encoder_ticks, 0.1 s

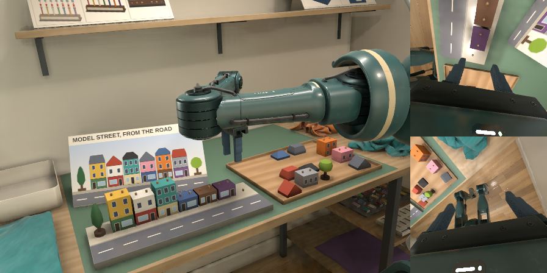R joints 137 66 -108 118 122 -98 60, 347 -262 1098, 1 12 -99, -12 -99 -12, 110. L joints 101 92 -100 119 90 -91 -47, 335 419 919, -1 0 -100, 96 27 -1, 55. Torso joints 350. Base. Camera -556 619 1290, 94 -13 -32, -16 -98 -7
3603,2797,818,3386,3437,935,2726,110,3192,3091,911,3403,3073,1010,1514,55,350,0,0,2048

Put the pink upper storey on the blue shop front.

3603,2798,818,3385,3437,936,2725,110,3168,2990,917,3431,3078,1034,1636,55,350,0,0,2048
